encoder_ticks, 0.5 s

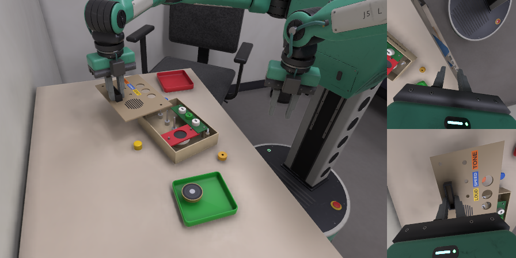R joints 93 35 -92 76 92 -89 -51, 707 -234 99, 1 1 -100, -100 -4 -1, 17. L joints 128 26 -120 129 111 -62 129, 400 83 133, 0 0 -100, -65 76 0, 30. Torso joints 496. Base. Camera 902 397 506, -46 -62 -63, -83 56 6
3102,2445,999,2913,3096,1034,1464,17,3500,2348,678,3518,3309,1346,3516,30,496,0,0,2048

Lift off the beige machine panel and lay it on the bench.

3060,2440,984,2700,3087,1079,1259,0,3498,2347,677,3518,3306,1347,3518,30,498,0,0,2048
